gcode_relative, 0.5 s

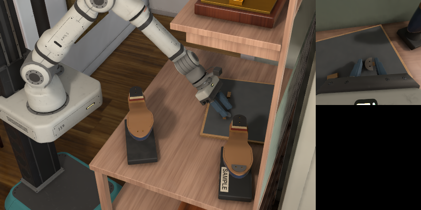R 668 316 39, 68 13 -72, 20 -98 1, 37. Camera 1233 -748 1073, -49 59 -65, 79 62 -3

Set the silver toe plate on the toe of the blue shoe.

G91 G1 X0.7 Y0.4 Z-7.5
